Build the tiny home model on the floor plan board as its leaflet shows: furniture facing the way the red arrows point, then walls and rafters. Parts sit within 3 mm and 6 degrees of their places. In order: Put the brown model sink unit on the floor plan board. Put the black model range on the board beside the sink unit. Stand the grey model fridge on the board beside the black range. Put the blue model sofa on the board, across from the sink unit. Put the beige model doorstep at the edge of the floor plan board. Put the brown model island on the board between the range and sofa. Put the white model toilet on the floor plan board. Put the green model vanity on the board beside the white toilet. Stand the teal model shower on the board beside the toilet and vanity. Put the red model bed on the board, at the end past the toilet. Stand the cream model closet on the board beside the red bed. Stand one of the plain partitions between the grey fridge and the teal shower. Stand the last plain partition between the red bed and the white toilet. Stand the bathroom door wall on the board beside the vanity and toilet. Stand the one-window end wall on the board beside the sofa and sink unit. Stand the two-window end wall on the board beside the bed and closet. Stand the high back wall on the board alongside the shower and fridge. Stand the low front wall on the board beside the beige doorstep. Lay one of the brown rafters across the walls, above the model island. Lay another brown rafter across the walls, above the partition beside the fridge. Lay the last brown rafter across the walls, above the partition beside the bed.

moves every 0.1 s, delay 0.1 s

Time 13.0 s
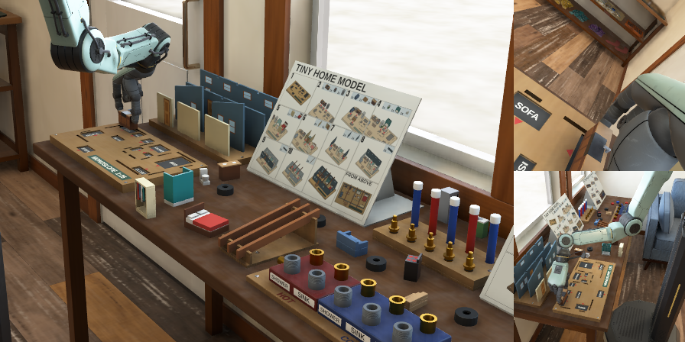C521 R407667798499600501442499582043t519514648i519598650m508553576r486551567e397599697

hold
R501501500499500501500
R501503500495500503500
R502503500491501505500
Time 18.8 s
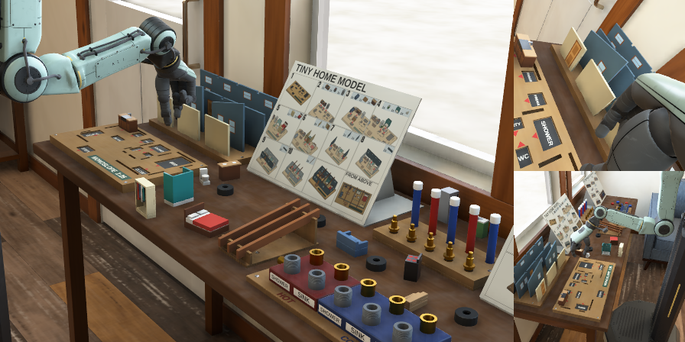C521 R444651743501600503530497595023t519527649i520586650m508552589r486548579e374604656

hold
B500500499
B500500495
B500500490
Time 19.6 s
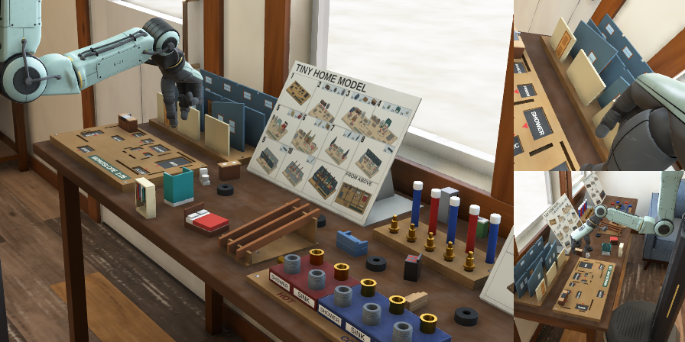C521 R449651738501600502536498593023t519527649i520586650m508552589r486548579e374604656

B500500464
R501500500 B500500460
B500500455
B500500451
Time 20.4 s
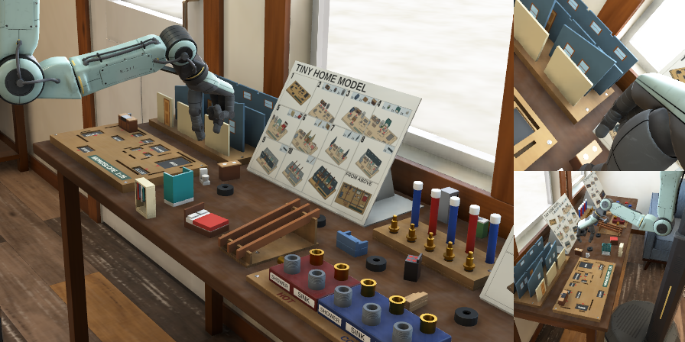C521 R468651714502600502559498581023t519527649i520586650m508552589r486548579e374604654

R500500499 B500500437
B500500435
B500500433
B500500432
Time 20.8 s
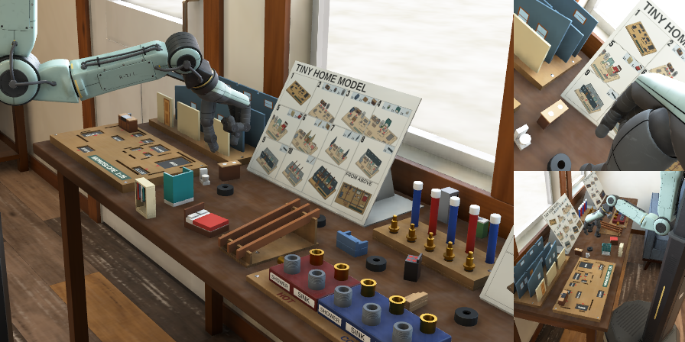C521 R479651690502600501575498566023t519527649i520586650m508552589r486548579e374604652

B500500431
B500500431
B500500432
B500500432
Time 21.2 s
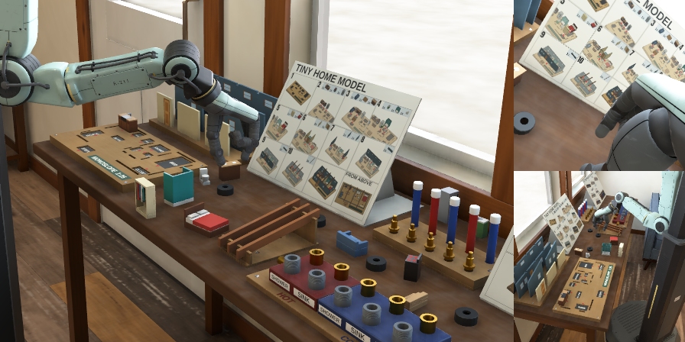C521 R484651665502600501588498548023t519527649i520586650m508552589r486548579e374604651

B500500433
B500500435
B500500437
B500500439
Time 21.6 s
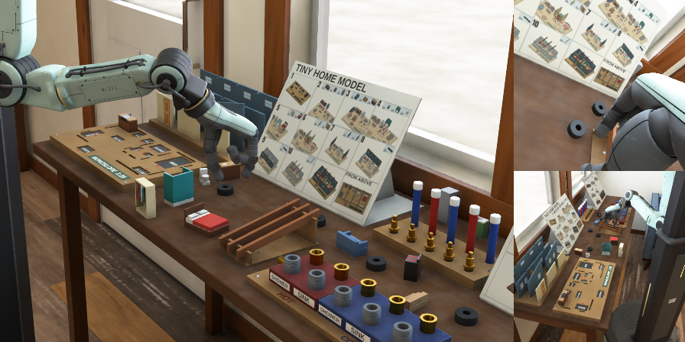C521 R484651641502600501596498529023t519527649i520586650m508552589r486548579e373604650

B500500441
B500500444
B500500448
B500500452
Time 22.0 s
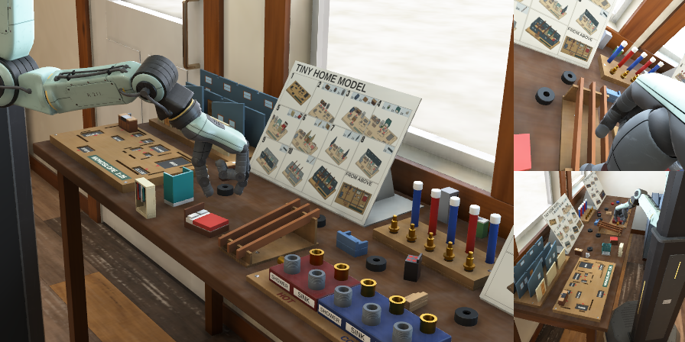C521 R480651620502600500599498512023t519527649i520586650m508552589r486548579e372604649

B500500456
R500500501 B500500460
B500500465
B500500469
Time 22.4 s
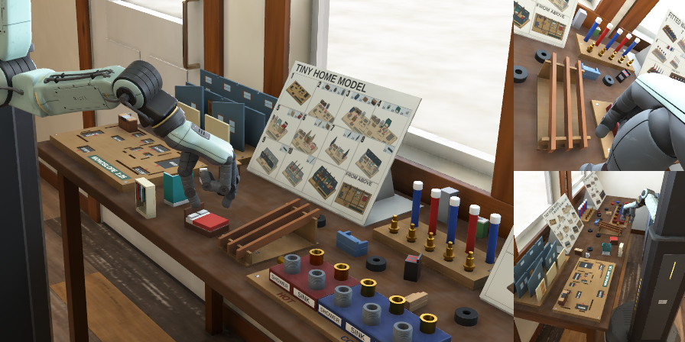C521 R474651605502600500600498498023t519527649i520586650m508552589r486548579e371604648

B500500474
B500500479
B500500485
R501500501 B500500490
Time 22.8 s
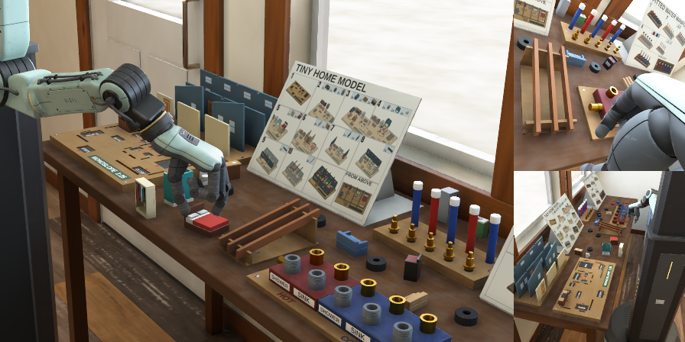C521 R470651597502600499600498491023t519527649i520586650m508552589r486548579e371604648

hold
B503500499
B510500500
B520500500
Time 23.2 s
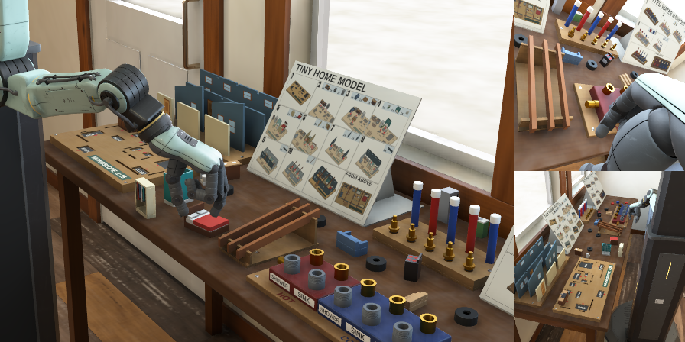C521 R470651596503600499599497489023t519527649i520586650m508552589r486548579e371604647

B529500501
B538500501
B545500500
B550500500
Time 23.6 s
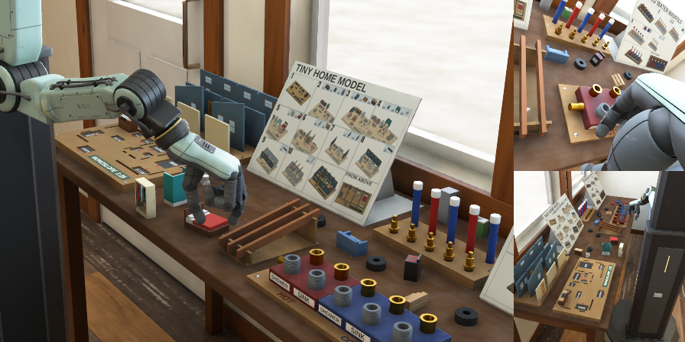C521 R480651586503600499599497490023t519527649i520586650m508552589r486548579e379604638

B554500500
B558500500
B559500500
B559500500
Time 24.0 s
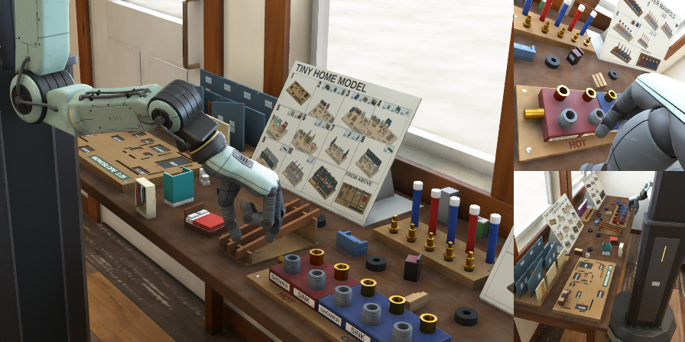C521 R498651568502600499599497490023t519527649i520586650m508552589r486548579e396604621

B557500500
B554500500
B549500500
B542500500
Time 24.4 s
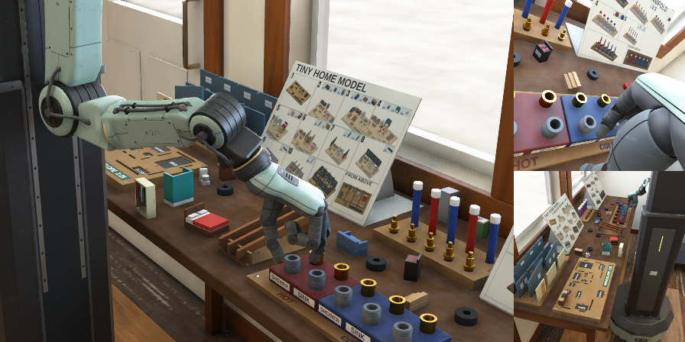C521 R515651550502600499599498490023t519527649i520586650m508552589r486548579e414604603

B535500500
R499499501500500500500 B527500500
B518500500
B509500500
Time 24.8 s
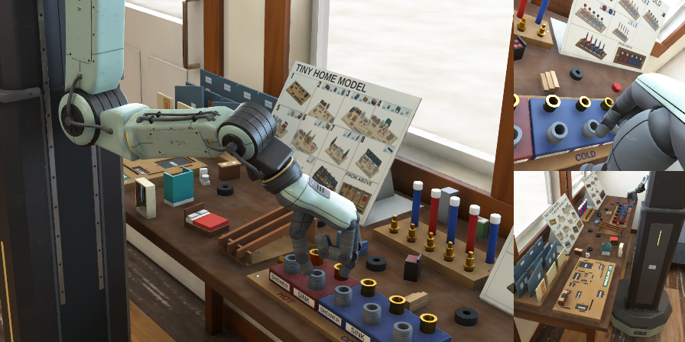C521 R524651540502600500599498490023t519527649i520586650m508552589r486548579e425604591

B502500501
B499500506
R499499501 B500500511
B500500517
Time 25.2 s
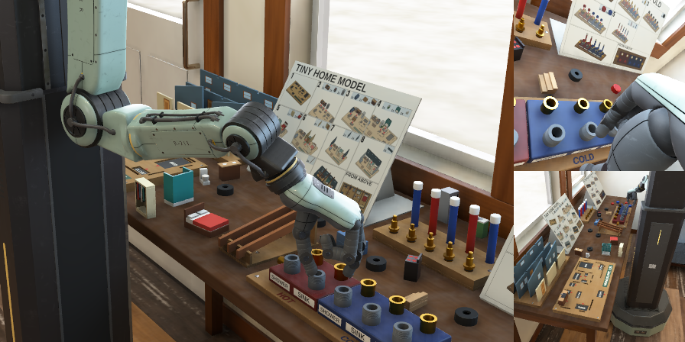C521 R526651540502600500600498491023t519527649i520586650m508552589r486548579e426604590

B500500522
B500500527
B500500532
B500500536
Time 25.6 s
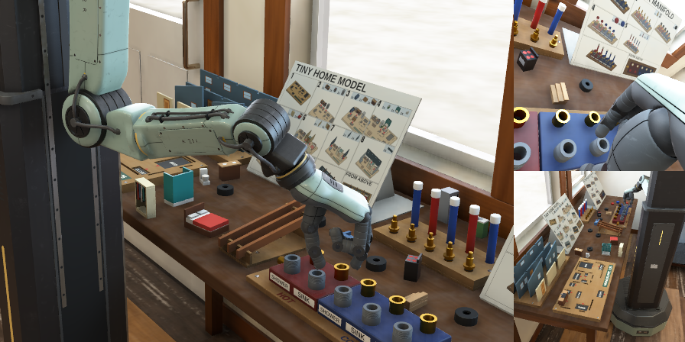C521 R530651547502600500600498498023t519527649i520586650m508552589r486548579e427604590

R500500501 B500500541
B500500545
B500500549
B500500552
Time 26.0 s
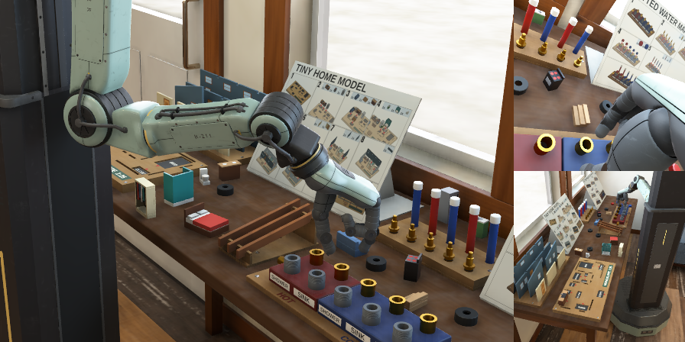C521 R536651562502600500599498511023t519527649i520586650m508552589r486548579e428604590

B500500555
B500500558
B500500561
B500500564
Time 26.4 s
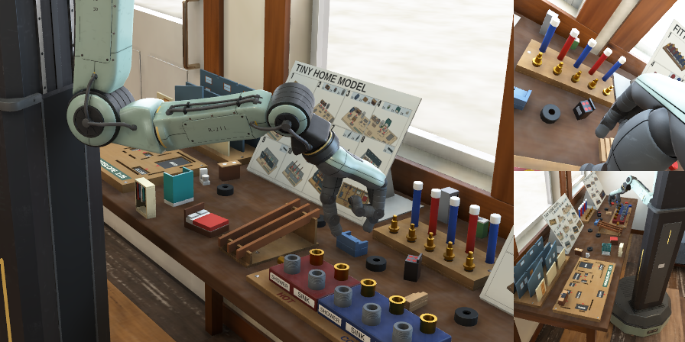C521 R540651582502600500596498528023t519527649i520586650m508552589r486548579e428604591

B500500566
B500500567
B500500568
B500500569
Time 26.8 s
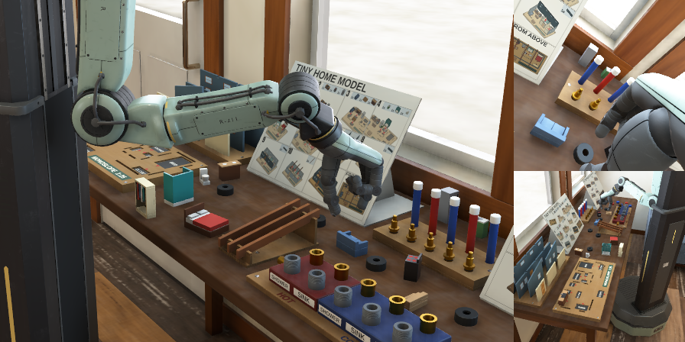C521 R540651607502600501588498547023t519527649i520586650m508552589r486548579e429604593

B500500569
B500500569
B500500568
B500500567
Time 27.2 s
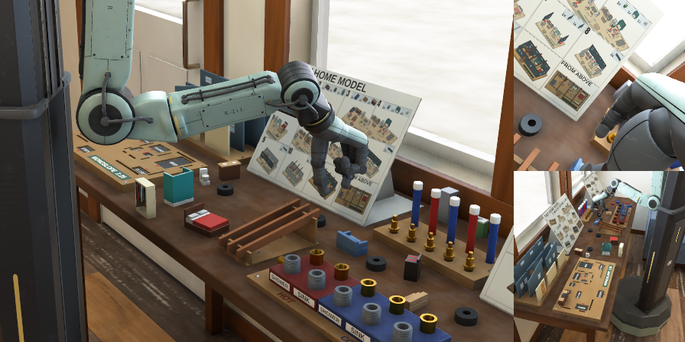C521 R535651632502600501576498565023t519527649i520586650m508552589r486548579e430604594

B500500566
B500500565
B500500562
B500500559
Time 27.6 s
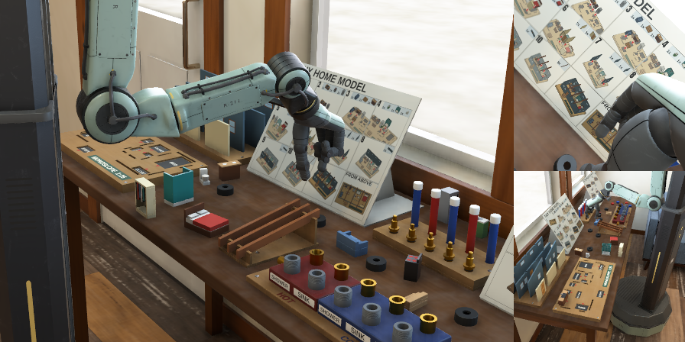C521 R527651651502600501563498578023t519527649i520586650m508552589r486548579e430604596

B500500557
B500500554
B500500550
B500500547
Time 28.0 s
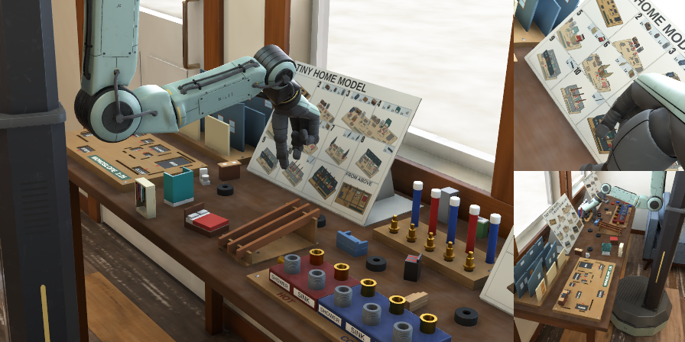C521 R514651670501600502547498588023t519527649i520586650m508552589r486548579e430604597

B500500543
B500500538
B500500533
B500500529
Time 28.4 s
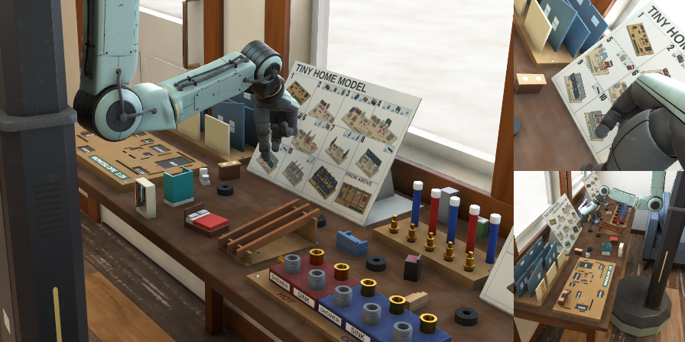C521 R504651682501600502535498594023t519527649i520586650m508552589r486548579e430604598

B500500524
B500500519
B500500513
R501500499 B500500508
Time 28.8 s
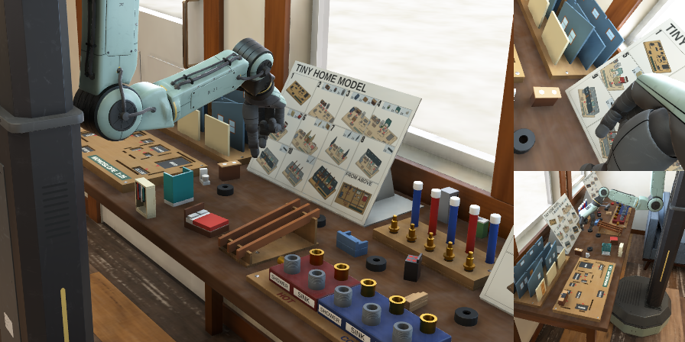C521 R498651687501600502528498596023t519527649i520586650m508552589r486548579e430604598

hold
hold
hold
R505500496500503500500
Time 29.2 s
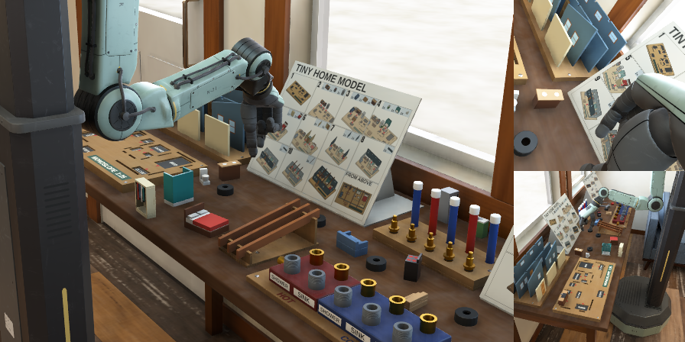C521 R497651687501600502527498596023t519527649i520586650m508552589r486548579e430604599

R511501491500506500500
R519502484500509500500
R526503478500513500500
R530504474500516500500
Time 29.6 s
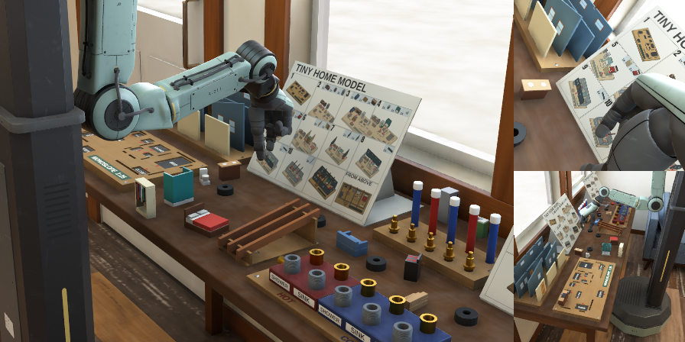C521 R502651683501600502536498593023t519527649i520586650m508552589r486548579e429604599

R532504471500517499500
R533504470500518499500
R533504470499518499500
R533504470499518499500
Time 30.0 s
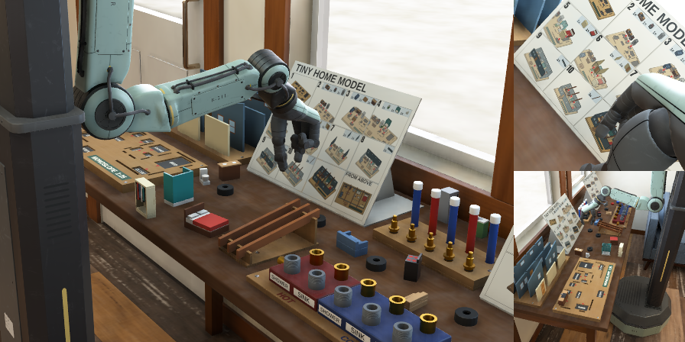C521 R517653669501600503561497579023t519527649i520586650m508552589r486548579e427604600

R532504469499518499500
R531503468499518499500
R530503467499518499500
R529504467499518499500
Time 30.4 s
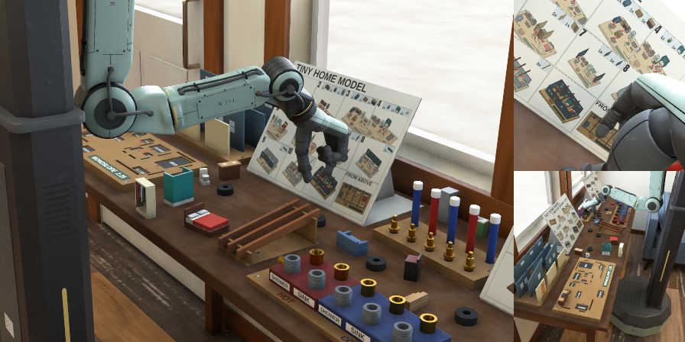C521 R531655655502600502580497560023t519527649i520586650m508552589r486548579e428604603

R529504467499518499500
R529504466499519499500
R528504465499519499500
R527503465499518499500
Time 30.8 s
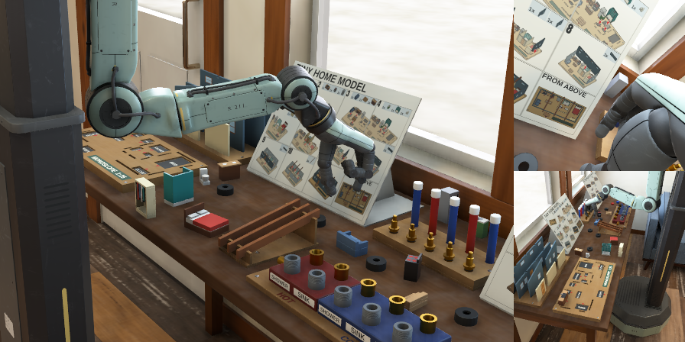C521 R544657640502600502594497535023t519527649i520586650m508552589r486548579e431605605

R526503464499518499500
R525504463499518499500
R524504463499518499500
R523504462499518500500
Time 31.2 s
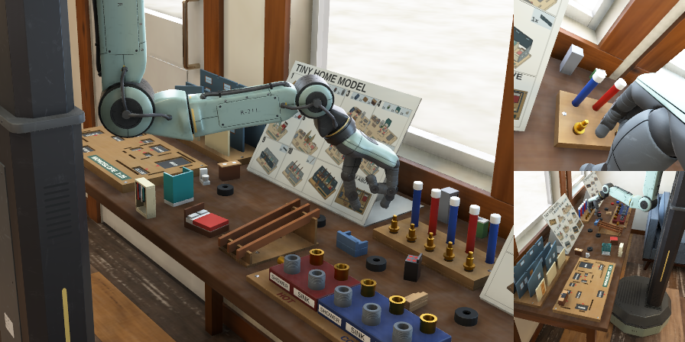C521 R554659626503600501599497512023t519527649i520586650m508552589r486548579e437605607

R523503461499518500500
R522503460499518499500
R520504460499518499500
R518505463499517499500
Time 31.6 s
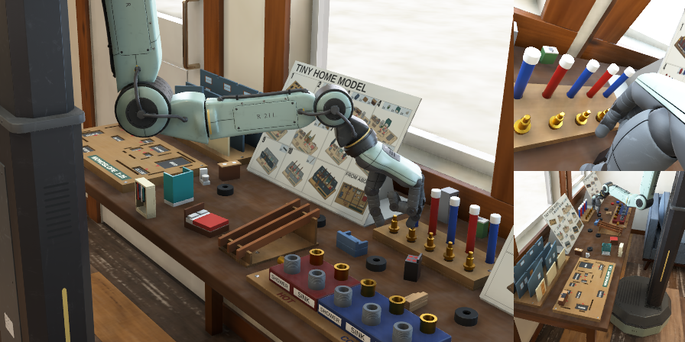C521 R565661606503600500598497481023t519527649i520586650m508552589r486548579e445605607

R516507468498514500500
R512509477498510500500
R508509487499506499500
R503506494499503499500
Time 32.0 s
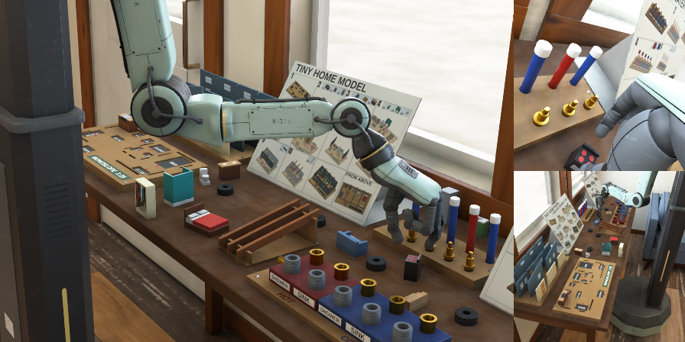C521 R571664593503600499593497463023t519527649i520586650m508552589r486548579e453604606

hold
hold
R500500501500500500500
hold
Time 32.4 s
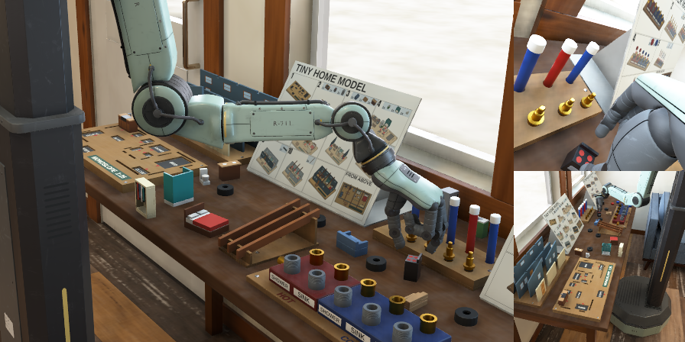C521 R571665593504600498592496462023t519527649i520586650m508552589r486548579e454604606

R500505500
R500510500500501500500
R500514500
R500516500500501500500
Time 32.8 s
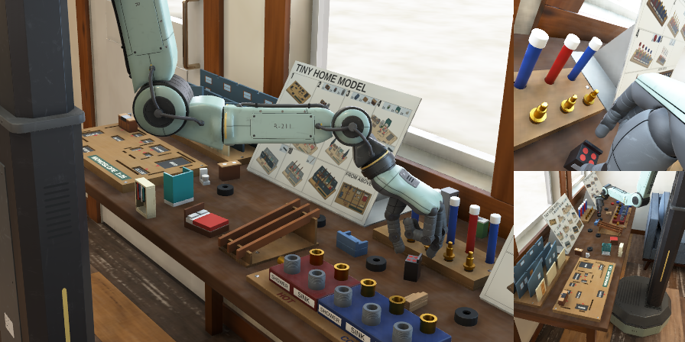C521 R571668593504600499592496461023t519527649i520586650m508552589r486548579e454604606

R500515499500502500500
R499512500
R499506500
hold
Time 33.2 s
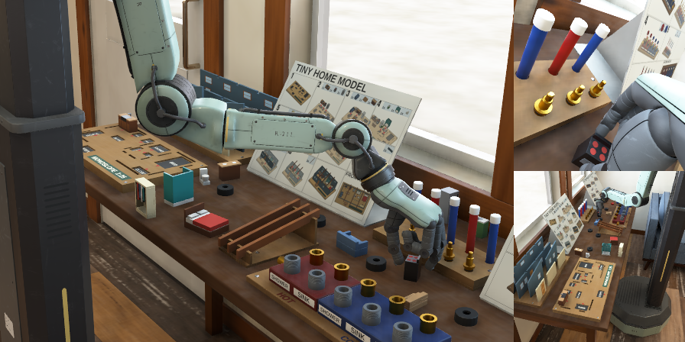C521 R571674593503600499591496459023t519527649i520586650m508552589r486548579e455604606

hold
Rt500501500i500499500
Rt500504500i500495500
hold
Rt500504500i500495500
Rt500504500i501495500
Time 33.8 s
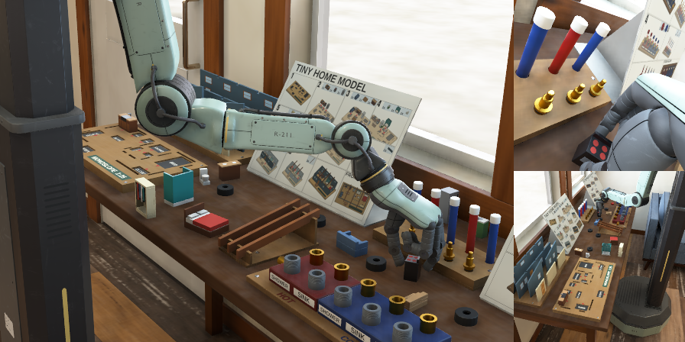C521 R571674592503600498591496459018t520530649i520582650m508552589r486548579e455604606

Ri501495500
Rt500504500i501495500
Rt500504500i500495500
Rt499500500i500499500
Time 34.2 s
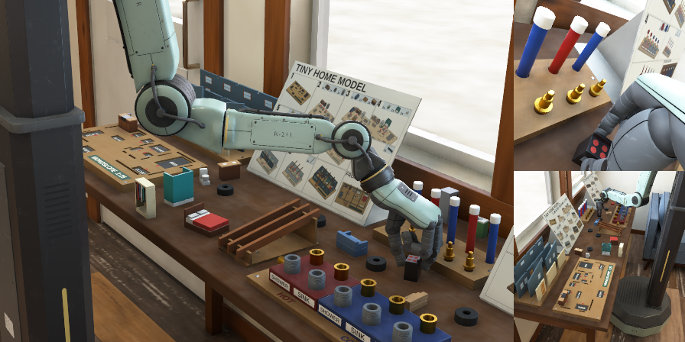C521 R571674592503600498591496459012t520534649i521577650m508552589r486548579e455604606

Rt500503499i500496499m500500499
Rt501507498i501492498m500500496r500500497
Rt501510497i501490497r500500496
R500499500i501491497m500500496
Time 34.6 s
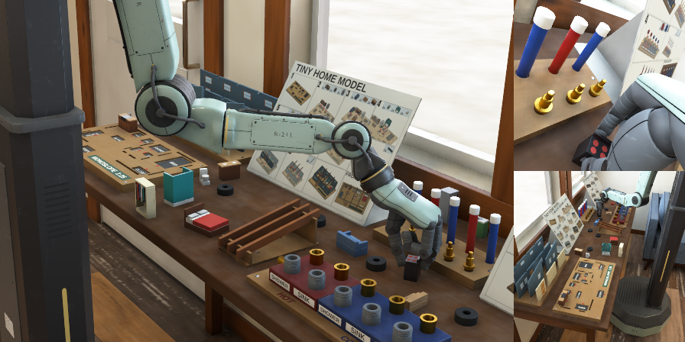C521 R571674592503600498591496459011t520534648i521575650m508553587r486548578e455604606

R500493500t501511498i502490497m500500496r500500497
R500487500m500500496r500500497
R500485500m500500496r500500497
R500485500m500500496r500501497
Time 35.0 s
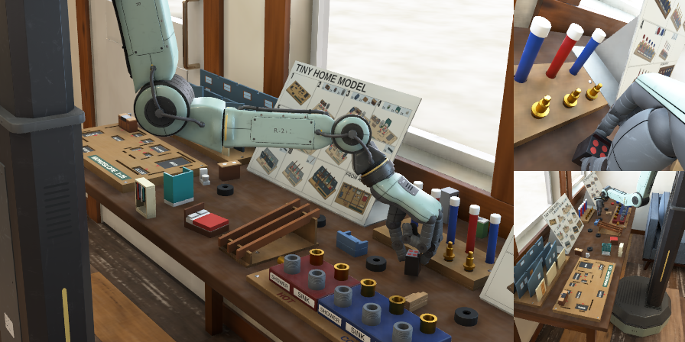C521 R571671592504600498591496459010t520535649i521575650m508553582r487548574e454604606

R500491500r500501497
R500497500m500500497r500501497
hold
Rm500501498r500501498
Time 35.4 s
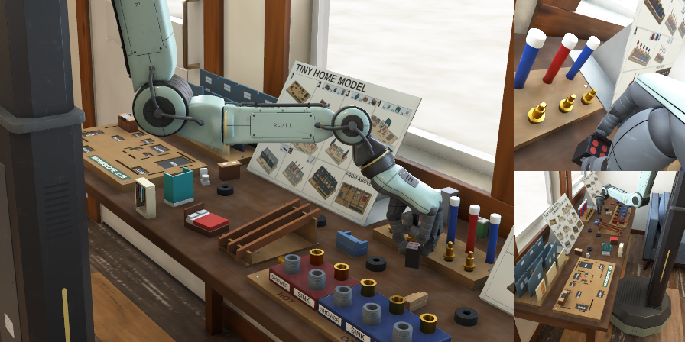C521 R571667592503600498591496459010t520535649i522575650m508553578r486550570e454604606

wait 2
Rm500500499r500501499e500503500
Re500507500
R500499501e500509500
Re500511500
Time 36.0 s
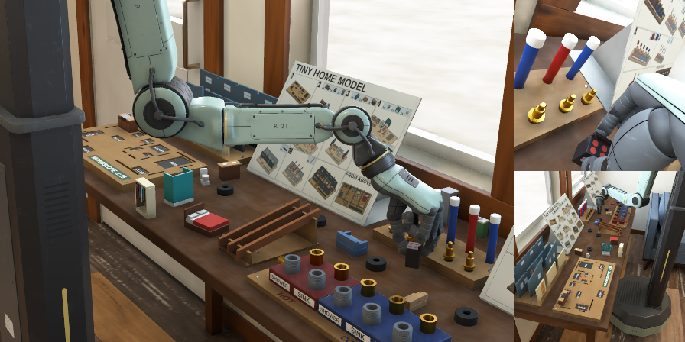C521 R571667592503600498591496459010t520535649i522575650m508554576r486551568e454606606

R500499500e500512500
Re500514500
Re501516500
Re501518500
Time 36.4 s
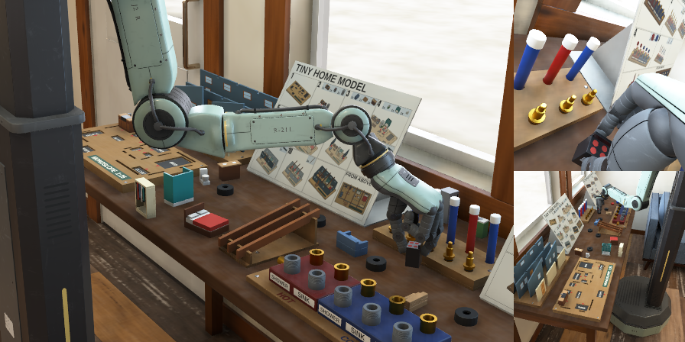C521 R571667593504600498591496459010t520535649i522575650m508554576r486551568e453611606

Re502519500
Re502520500
R501499500e503520500
Re504520500
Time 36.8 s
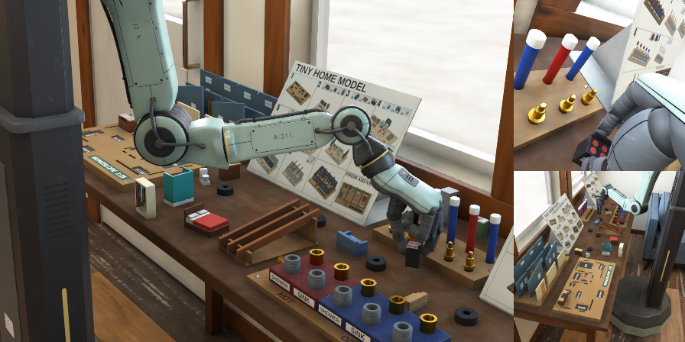C521 R571667592504600498591496459010t520535649i522575650m508554576r486551568e454619606

Re504520500
Re504520500
Re504520500
Re505520500
